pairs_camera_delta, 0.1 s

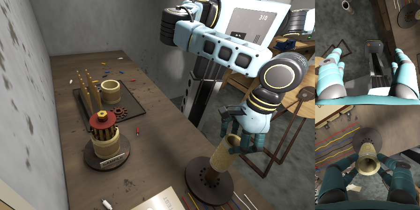R 217 105 437, -11 76 64, -12 -65 75, 38, tips 19 -26 130, 19 28 131, -19 30 131, -19 -28 131. L 571 -130 466, -11 77 63, -99 -4 -13, 112, tips 19 66 131, 19 -66 131, -19 -66 131, -19 66 131. Base. Camera 1390, 11 -77 -63

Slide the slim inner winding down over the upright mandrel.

R: position x=-6 y=+39 z=+33 rotation rx=-0.1 ry=+0.0 rz=+0.0 grip=-15 thumb thumb_x=+0 thumb_y=+14 thumb_z=-4 index index_x=+2 index_y=-25 index_z=-9 middle middle_x=+2 middle_y=-26 middle_z=-8 ring ring_x=+2 ring_y=+25 ring_z=-9 | L: position x=+0 y=+0 z=+0 | base forward=+0 left=+0 turn_left=+0.0
